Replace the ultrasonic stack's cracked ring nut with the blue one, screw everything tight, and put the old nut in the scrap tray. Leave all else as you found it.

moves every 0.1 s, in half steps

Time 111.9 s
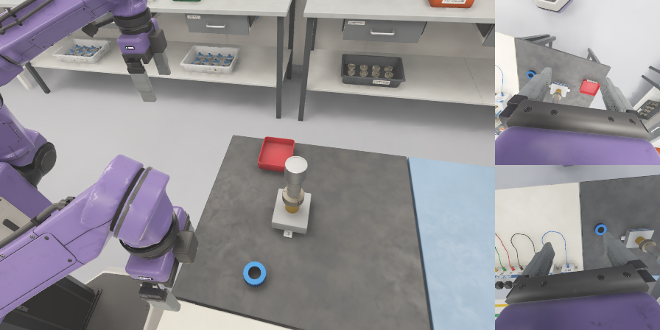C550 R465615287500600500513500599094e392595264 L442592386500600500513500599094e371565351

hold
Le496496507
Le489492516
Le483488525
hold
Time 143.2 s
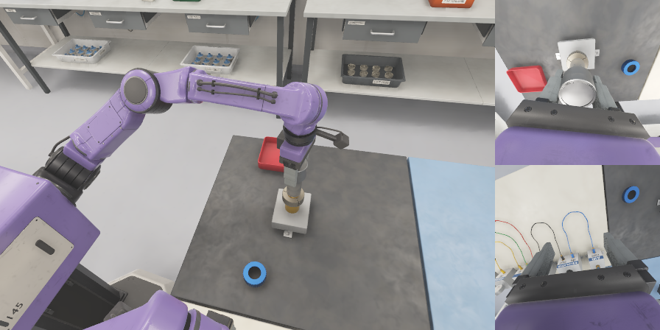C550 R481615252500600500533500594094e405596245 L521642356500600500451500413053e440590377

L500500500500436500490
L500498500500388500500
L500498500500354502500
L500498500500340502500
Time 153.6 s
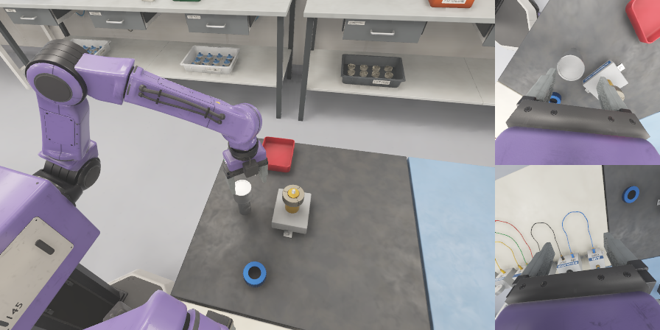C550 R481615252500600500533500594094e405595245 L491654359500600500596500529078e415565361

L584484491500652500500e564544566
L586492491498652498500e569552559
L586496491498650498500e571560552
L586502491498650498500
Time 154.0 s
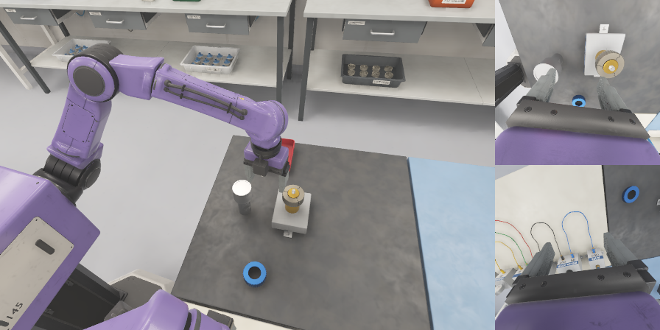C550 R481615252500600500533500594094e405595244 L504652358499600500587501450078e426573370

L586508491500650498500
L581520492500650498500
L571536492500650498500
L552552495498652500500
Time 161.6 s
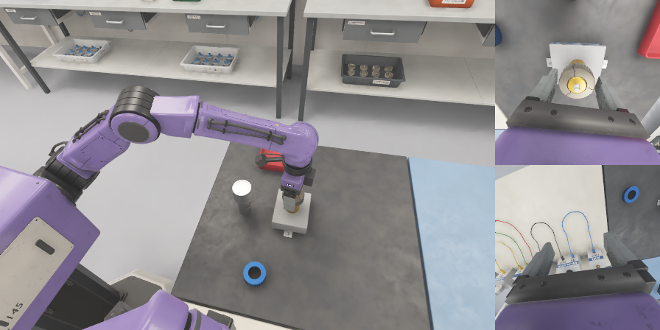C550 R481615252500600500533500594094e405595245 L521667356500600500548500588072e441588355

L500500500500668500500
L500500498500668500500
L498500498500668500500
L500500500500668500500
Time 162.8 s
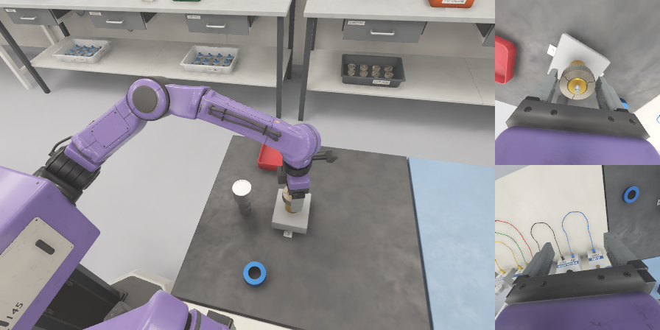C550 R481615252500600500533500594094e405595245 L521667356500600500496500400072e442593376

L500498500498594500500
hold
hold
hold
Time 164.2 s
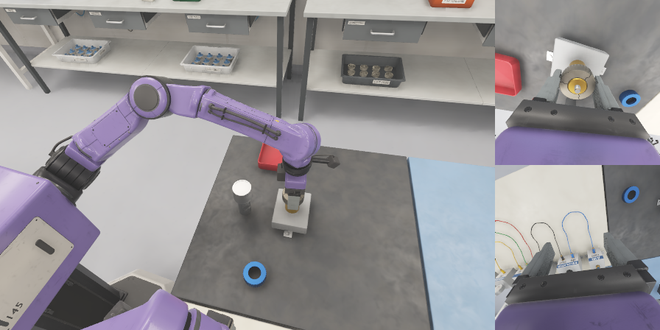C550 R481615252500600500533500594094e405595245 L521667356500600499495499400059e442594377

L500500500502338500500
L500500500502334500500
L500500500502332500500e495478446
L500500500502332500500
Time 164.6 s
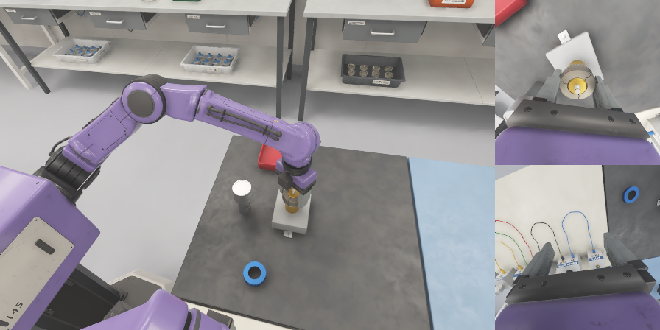C550 R481615252500600500533500594094e405595245 L521667356500600499573499431059e441590371

L500500500502332500500
L500500500500332502500
L500500500500332502500
L500500500500332502500
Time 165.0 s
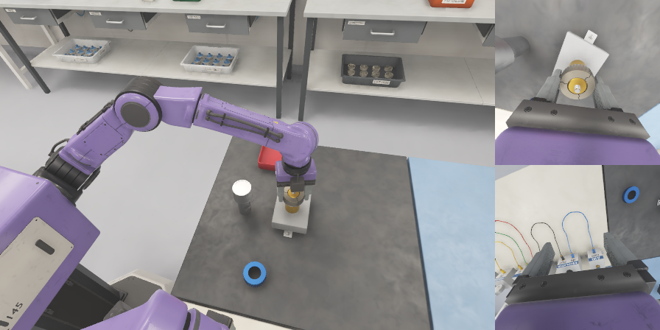C550 R481615252500600500533500594094e405595245 L521667356501600500599500514059e441588363

L502500498500332502500
L502500498500332502500
L502500498500334502500
L502500498500334502500
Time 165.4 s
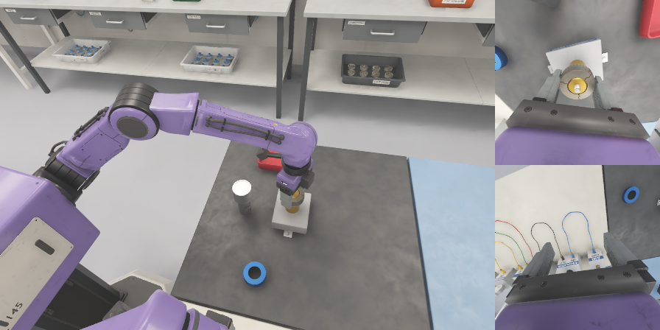C550 R481615252500600500533500594094e405595245 L521667356500600500552500586059e440587356

L502500498500332502500
L502500500500332500500
L502500500500332500500e501510457
L502500500500332500500
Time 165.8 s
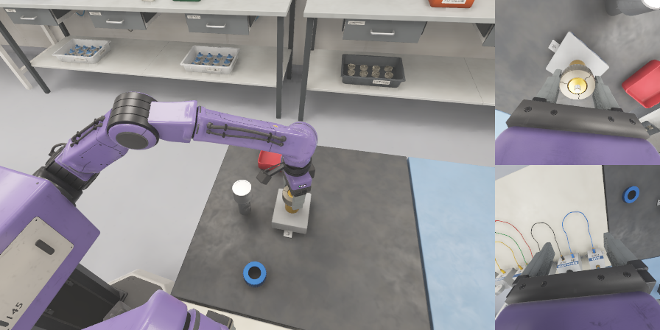C550 R481615252500600500533500594094e405595245 L521667356500600500466500594059e440588350

L502500500500332500500
L502500500500332500500
L502500500500332500500
L502500500500332500500
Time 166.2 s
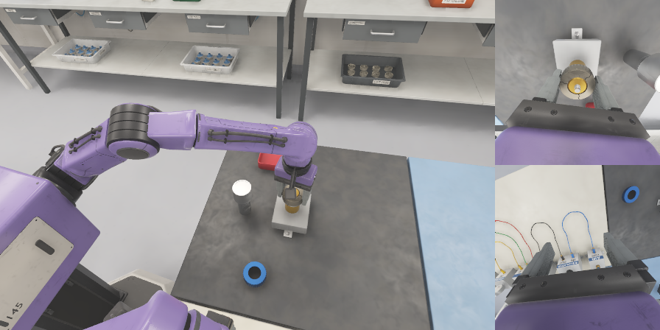C550 R481615252500600500533500594094e405595245 L521667355500600500405500532059e441590345

L502500502500332500500
L502500502500334500500e502516472
L502500502500334500500
L502500502502332500500
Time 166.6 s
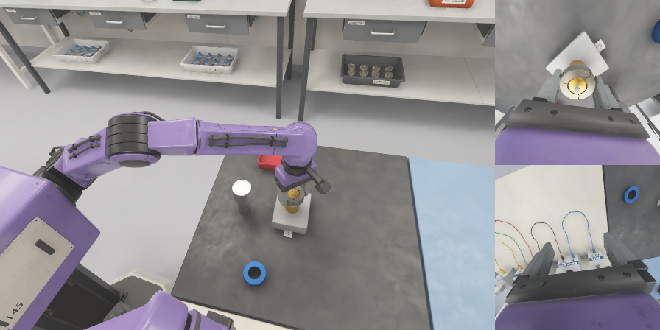C550 R481615252500600500533500594094e405595245 L521667356500600499415500447059e441592341

L500500502502358500500
L500502502502406500500
hold
hold
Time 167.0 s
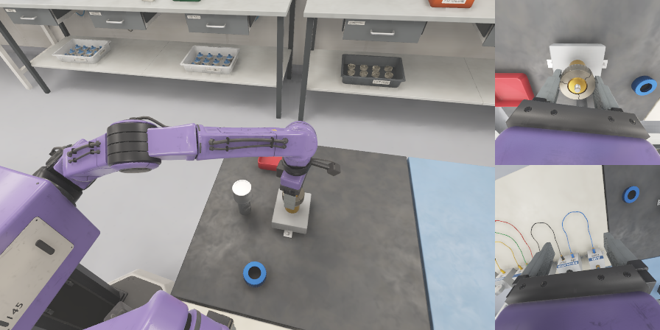C550 R481615252500600500533500594094e405595245 L521667356500600500461500408059e441593339

hold
hold
hold
L500502502500500500513
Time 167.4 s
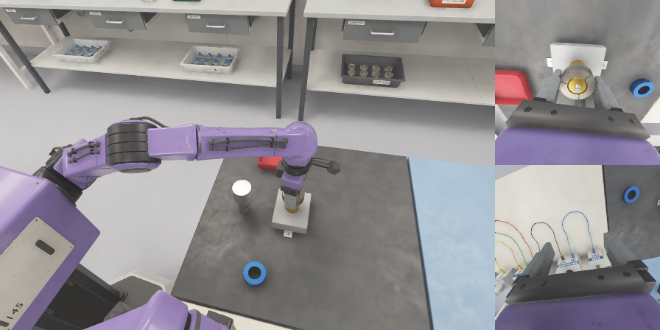C550 R481615252500600500533500594094e405596245 L521667356500600500463500407059e441593339

hold
hold
hold
L500498498502526500500
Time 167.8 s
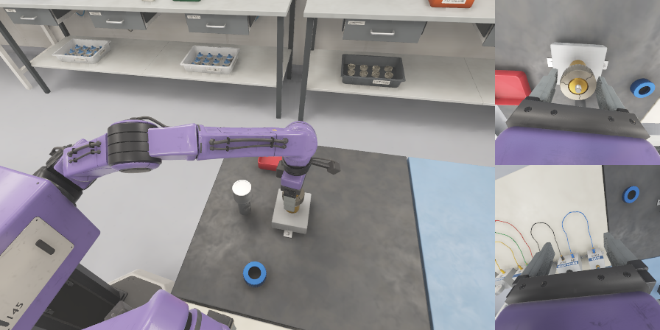C550 R481615252500600500533500594094e405596245 L521667356500600500463500407072e441593339

L500498498502574500500
L500498500500620500500e500494510
L500500500500648500500
L500500500500660500500
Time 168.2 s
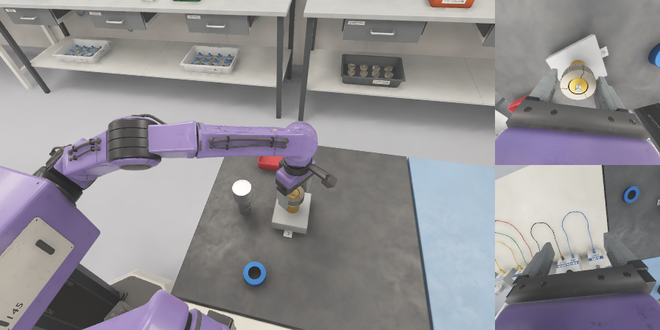C550 R481615252500600500533500594094e405595245 L521667356500600500418500443072e441592340

L498500500500666500500
L500500500500668500500
L500498500500668500500
L500498500500668500500
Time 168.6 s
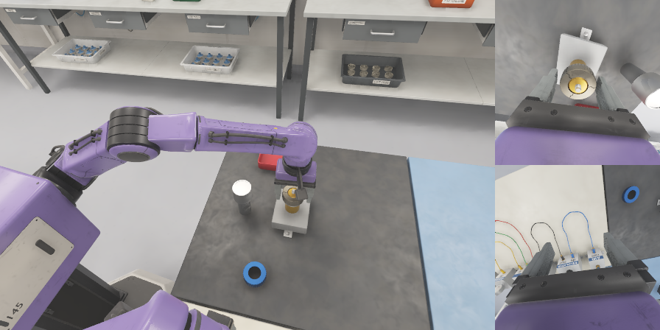C550 R481615252500600500533500594094e405595245 L521667356500600500404500528072e441590344

L500498500500668500500e501490527
L500500500500668500500
L498500500500668500500
L498500500500668500500
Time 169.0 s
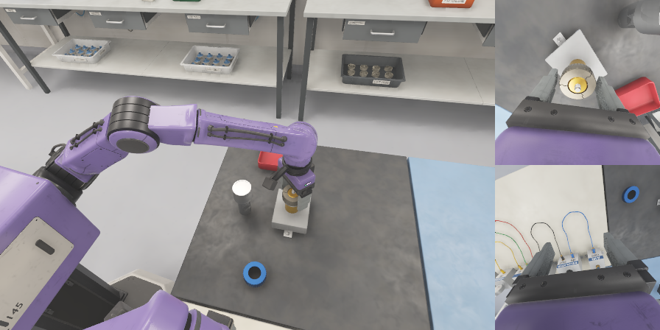C550 R481615252500600500533500594094e405595245 L521667356500600500462500593072e441589349

L500500500500668500500
L500498500500668500500
L500498500500668500500
L500498500500668500500
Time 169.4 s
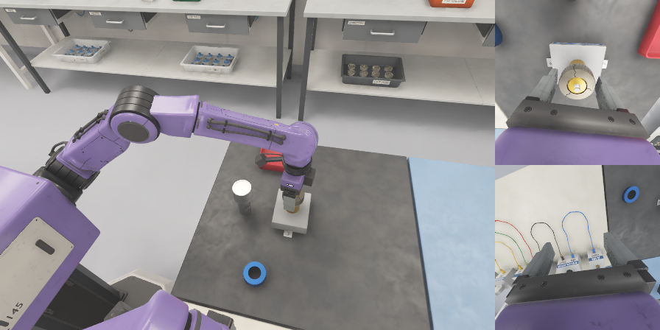C550 R481615252500600500533500594094e405595245 L521667356500600500548500588072e441587355

L500498500500666500500
L500500500500666500500e500502539
L500500500500668500500
L500500498500668500500
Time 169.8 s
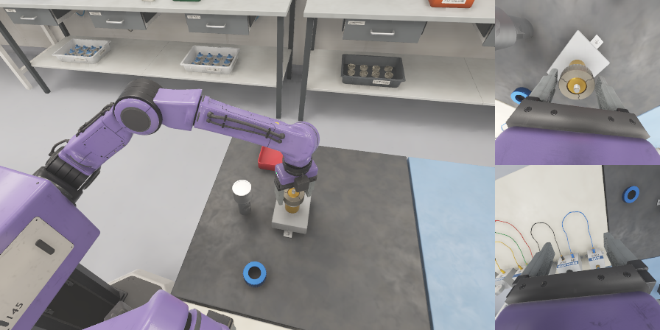C550 R481615252500600500533500594094e405595245 L521667356500600500598500517072e441588362

L500500498500668500500
L500500500500668498500
L500500500500668498500
L500498500500668500500
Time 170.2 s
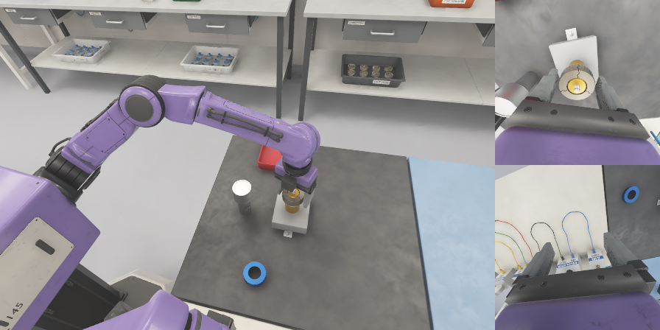C550 R481615252500600500533500594094e405595245 L521667356500600500575500434072e441589369

L500498500500666500500
L500498500500666500500
L500500502498666500500
L500500500498640500500
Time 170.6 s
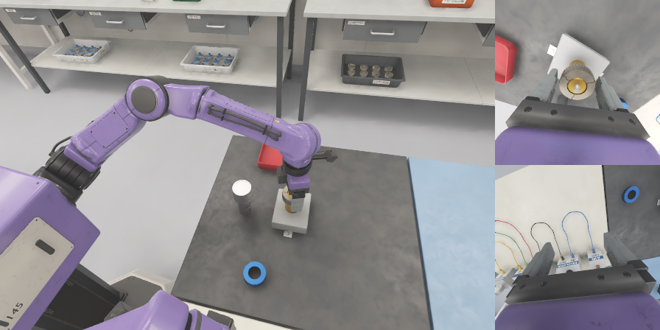C550 R481615252500600500533500594094e405595245 L521667356500600500496500400072e442592376

L500500500500594500500
hold
hold
hold
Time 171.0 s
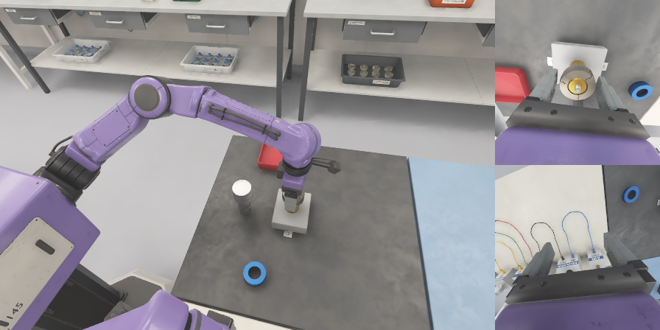C550 R481615252500600500533500594094e405595245 L521667356500600500467500406072e442594378

hold
hold
L500500500498500500460
L500498500498500500460
L500498502500500500460
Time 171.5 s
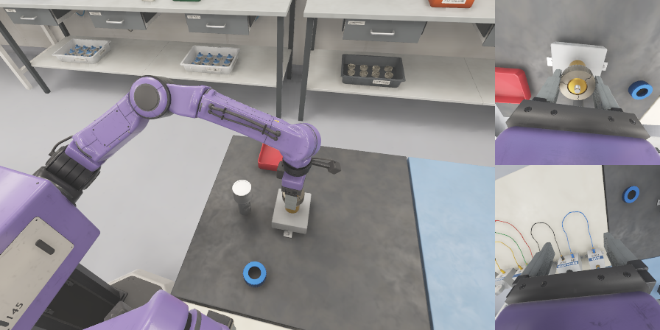C550 R481615252500600500533500594094e405595245 L521667356500600500467500406059e442594378

L500498502500500500490
L500498502500474500490
L500498500500426500490
L500498500500380500500
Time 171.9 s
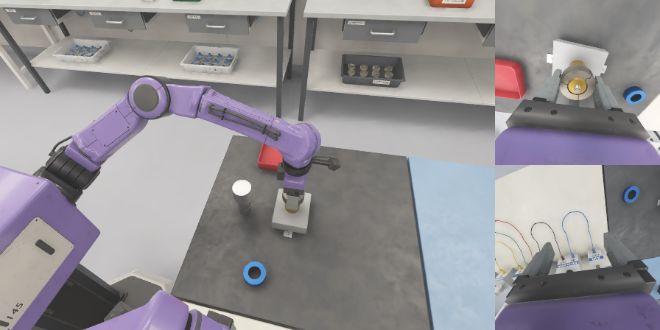C550 R481615252500600500533500594094e405595245 L521667356500600500485500401059e442594378

L500498500500350500500
L500498500500338500500
L500498500500334500500
L500498500500334500500
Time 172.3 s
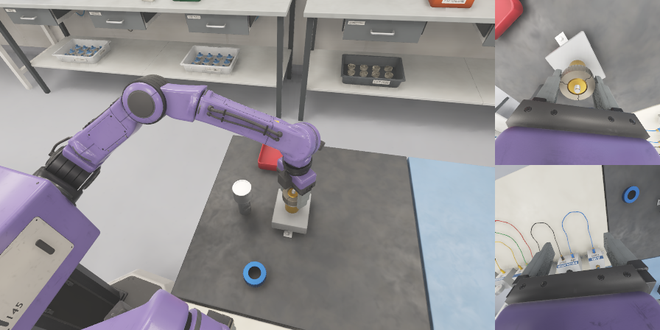C550 R481615252500600500533500594094e405595245 L521667356500600500565500424059e442590372

L500498500500332500500
L500498500500332500500
L500498498500332500500
L500498498500332500500
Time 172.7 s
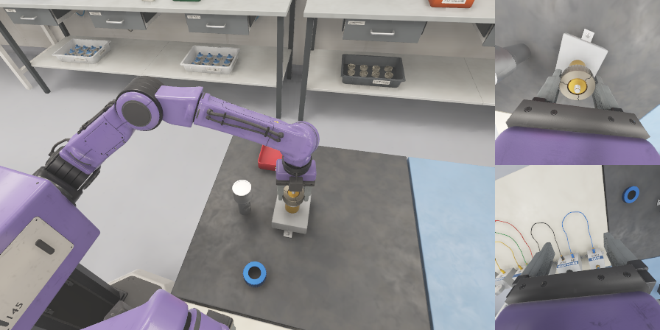C550 R481615252500600500533500594094e405595245 L521667356500600500600500502059e441588365

L500498498500332500500
L502500498502332500500
L502500498502332500500
L502500498500332500500
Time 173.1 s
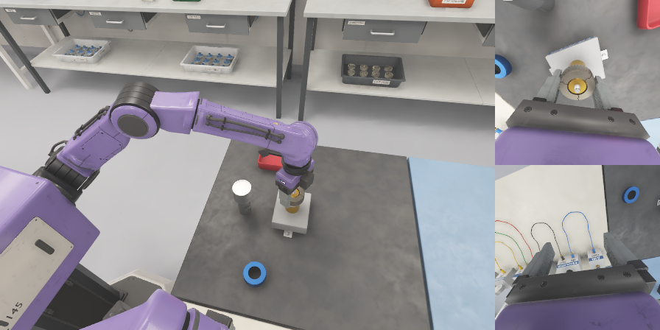C550 R481615252500600500533500594094e405595245 L521667356500600500561500579059e441587358

L502500498500334500500e500504451
L502500498500334500500
L504500501500332500500
L504500501500332500500
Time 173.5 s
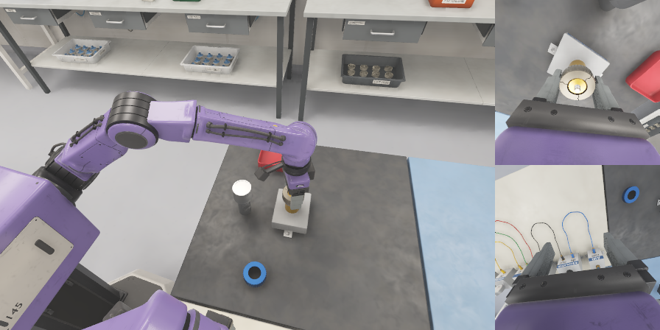C550 R481615252500600500533500594094e405595245 L520667356500600500477500597059e440588351

L504500501500332500500
L504500501500332500500
L504500501500332500500
L504498501500332500500
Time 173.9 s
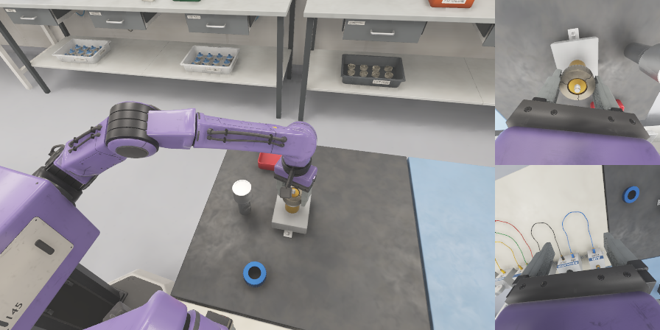C550 R481615252500600500533500594094e405595245 L521667355500600500410500543059e440589346

L504496503500332500500e502514470
L502496502500332500500
L502494502500332500500
L502492502500334500500
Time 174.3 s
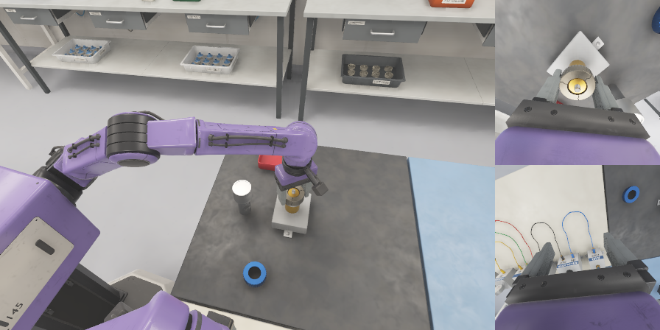C550 R481615252500600500533500594094e405595244 L521667355500600500410500456059e441591341

L502492502500334500500
L500492502500360500500
L500492502500406500500
hold
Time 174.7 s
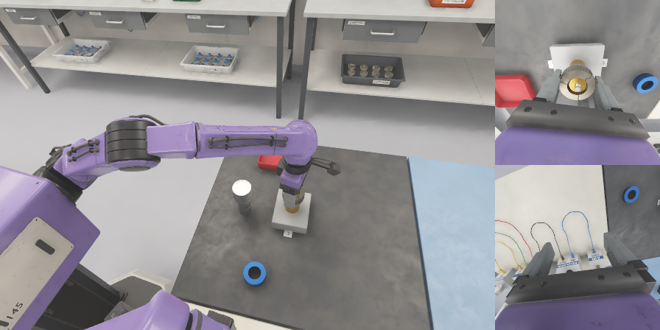C550 R481615252500600500533500594094e405595244 L521666356501600500459500409059e441592339

hold
hold
hold
hold
L498492500
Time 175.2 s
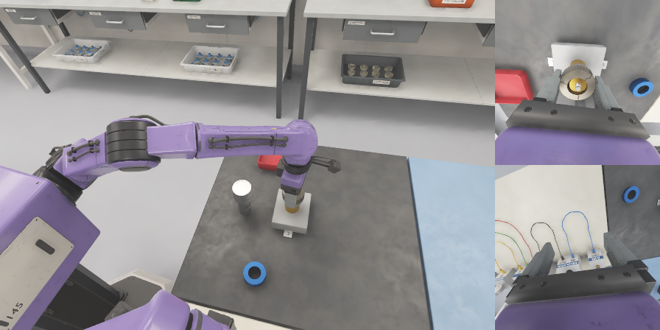C550 R481615252500600500533500594094e405595244 L521666356500600500463500407059e441592339

L498486500e499500496
L498476500
L498466500500508500500
L498448512500546500500
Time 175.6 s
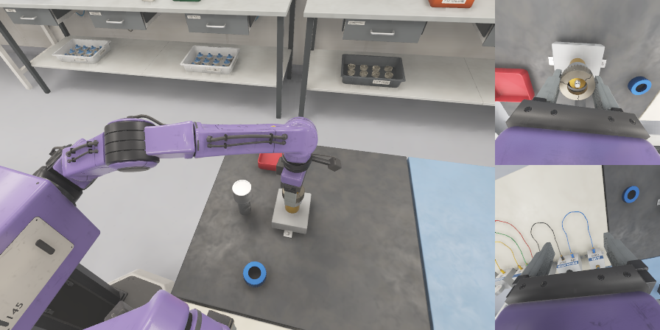C550 R481615252500600500533500594094e405595245 L521663356500600500463500407059e440592339

L496436528500592500500
L490444569500632502500
L486464607500654500500e496472569
L481494639500664500500
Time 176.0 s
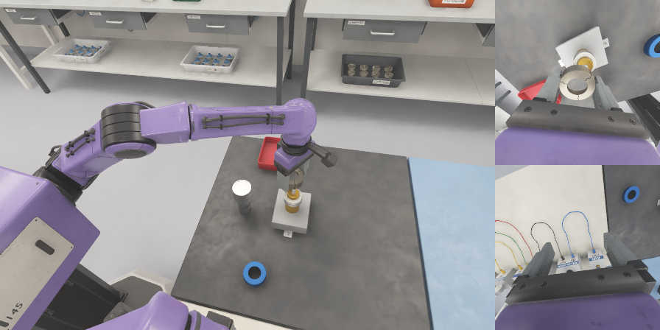C550 R481615252500600500533500594094e405595245 L520655363500600500419500442059e439587345

L480518653500666500500
Re499496496 L478540657500668500500
L478556653502668500500
L478572647502670500500
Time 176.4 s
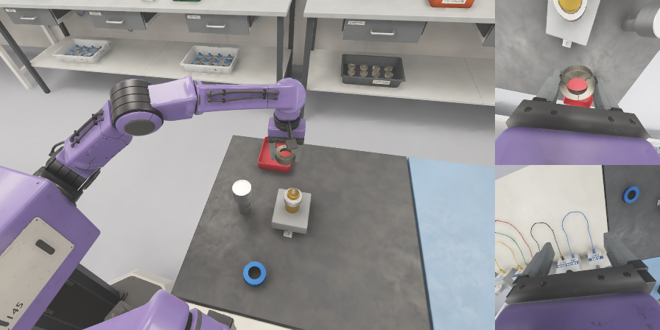C550 R481615252500600500533500594094e405595245 L517659387500600499403500526059e440586360

L480582635500670498500
L484582617500670498500
L487576593500664498500
L490560565500634498500
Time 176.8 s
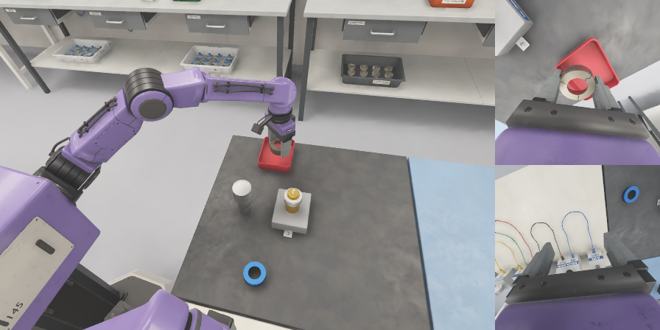C550 R481615252500600500533500594094e405595245 L514671406500600499460501592059e441590376

L493544542502598498500e502522537
L497526522502558500500
hold
L499504504
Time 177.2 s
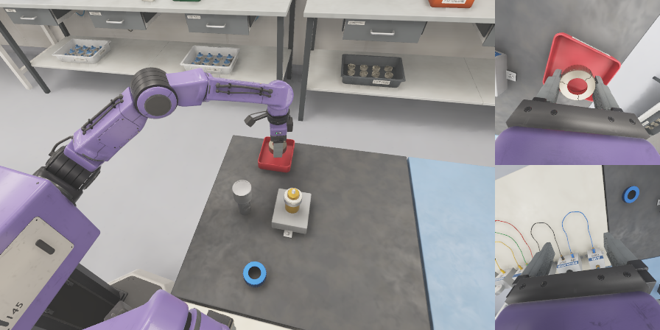C550 R481615252500600500533500594094e405595245 L514677412500600500502500600059e441593381

hold
hold
hold
L500518502
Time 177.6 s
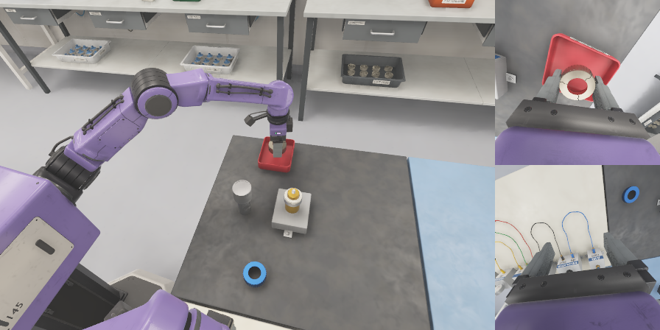C550 R481615252500600500533500594094e405595245 L514677412499600500503500600059e441594381

L497538504
L497554504
L497556504
L500548502500500498500
